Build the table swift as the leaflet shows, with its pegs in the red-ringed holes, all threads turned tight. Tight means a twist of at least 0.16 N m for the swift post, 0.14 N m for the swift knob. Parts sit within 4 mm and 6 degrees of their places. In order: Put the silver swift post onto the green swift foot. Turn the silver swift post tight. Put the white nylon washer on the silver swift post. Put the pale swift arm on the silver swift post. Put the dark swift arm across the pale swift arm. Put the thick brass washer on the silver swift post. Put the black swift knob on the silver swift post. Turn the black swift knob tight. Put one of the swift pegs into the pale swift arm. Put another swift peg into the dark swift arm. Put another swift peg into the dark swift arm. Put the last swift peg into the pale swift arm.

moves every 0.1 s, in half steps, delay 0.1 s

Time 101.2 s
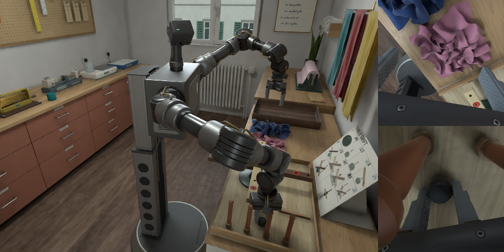C527 R572692418500600500400500506031e531589388 L630634587500600500541500409110e585550627

R506394526500486500500
R507396543500478500500
R512416567500466500500
R518442591500452502500e551452549
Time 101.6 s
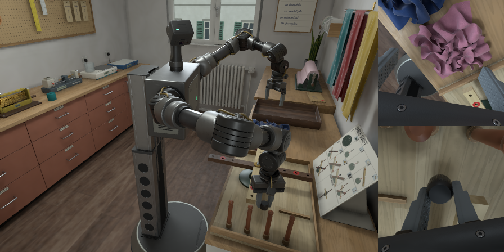C527 R573673423501600500400501497031e529578389 L630634587500600500541500409110e585550627

R523466610500440502500e572460571
R527482622500434502500e579474579
R526488628500434500500e579484587
R526490630500432500500e575486591
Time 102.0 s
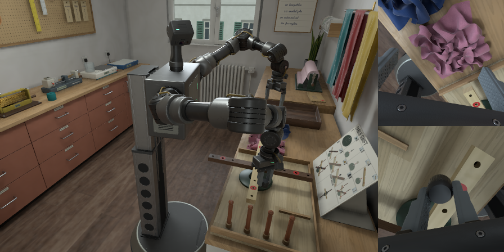C527 R578664443500600500409500459031e542570401 L630634587500600500541500409110e585550627

R526488630500432500500e570484600
R526488626502432500500e562486602
R523494614502440500500
R518502591502452498500
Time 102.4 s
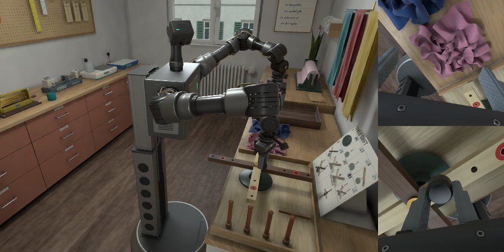C527 R583662469500600500438499422031e557567421 L630634587500600500541500409110e585550627

R511508557500470498500
R504508526500486500500
R502506506
hold
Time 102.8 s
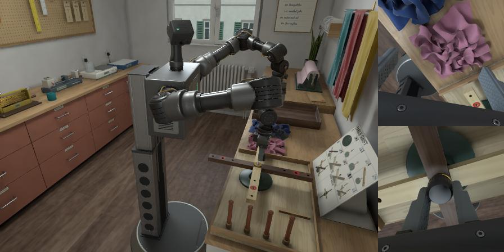C527 R586663483500600500458500409031e562567433 L630635587500600500541500409110e585550627

hold
hold
R494502504500498500500
R488506505500496500500
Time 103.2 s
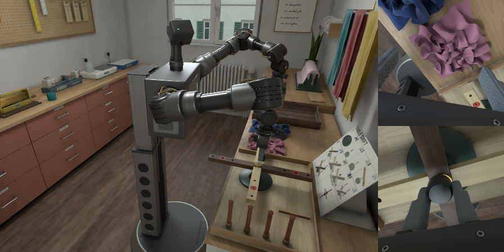C527 R586664483500600500458500409031e563568433 L630634587500600500541500409110e585550627

R484514505500494500500
R486518505
R490520505500496500500
R494522504
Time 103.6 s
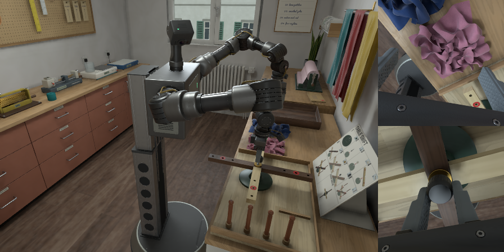C527 R583667484500600500461500408031e563569433 L630634587500600500541500409110e585550627

R498518500
R500512500500508498500
R502504502500550500500
R502504502500596500500
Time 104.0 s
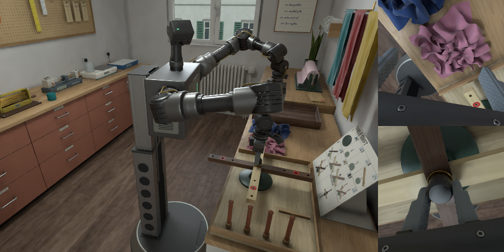C527 R582669484500600500457500410031e564572434 L630634587500600500541500409110e585550627

R504504502500622500500
R504504502500628500500e502518496
R504504500500628500500
R504502500500630498500e500504498
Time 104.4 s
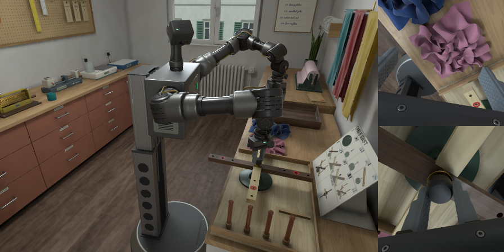C527 R583669485500600500405500470031e564575433 L630635587500600500541500409110e585550627

R504502498500628498500e500496502
R504502496500630500500
R504502496500630500500e500510496
R502502494500628500500e498496498
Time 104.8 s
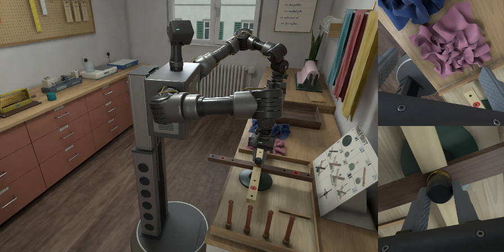C527 R584670485500600500417500556031e565576433 L630634587500600500541500409110e585550627

R502502494500628500500
R500502494498628500500e500506496
R498502494498628500500e500494502
R498502494500628500500
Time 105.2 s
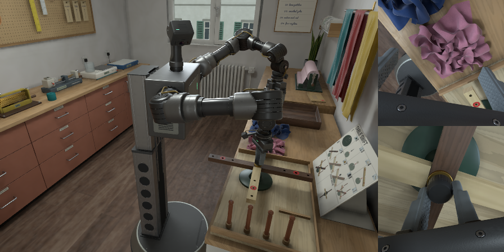C527 R585670484500600500492500600031e564576432 L630634587500600500541500409110e585550627

R496502494500628500500e498506494
R496502494500628500500e498500498
R494502496500628500500e498492500
R494502496500628500500
